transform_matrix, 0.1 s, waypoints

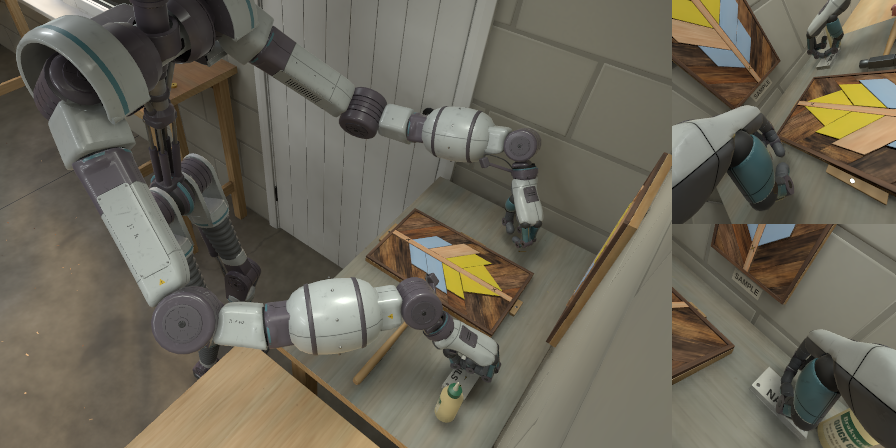R 857 -108 883, 16 1 -99, 99 6 16, 0, tips 24 48 133, 28 65 135, 9 55 86. L 840 303 917, 0 0 -100, -68 73 0, 3, tips 24 -41 133, 27 -75 135, 9 -54 92. Base. Camera 804 -719 1897, -30 62 -73, 89 46 3
right matrix: -0.060 0.985 0.159 0.857 0.998 0.060 0.007 -0.108 -0.003 0.159 -0.987 0.883; gripper: 0.000; thumb: 0.024 0.048 0.133; index: 0.028 0.065 0.135; middle: 0.009 0.055 0.086
left matrix: -0.730 -0.684 0.003 0.840 -0.684 0.730 0.003 0.303 -0.004 0.000 -1.000 0.917; gripper: 0.003; thumb: 0.024 -0.041 0.133; index: 0.027 -0.075 0.135; middle: 0.009 -0.054 0.092
base: 0.000 0.000 0.000

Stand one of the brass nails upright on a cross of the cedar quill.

right matrix: -0.060 0.987 0.151 0.857 0.998 0.061 0.001 -0.109 -0.008 0.151 -0.988 0.887; thumb: 0.025 0.051 0.131; index: 0.028 0.062 0.134
left matrix: -0.733 -0.680 0.005 0.841 -0.680 0.733 0.006 0.303 -0.007 0.001 -1.000 0.919; gripper: 0.002
base: -0.001 0.000 0.000
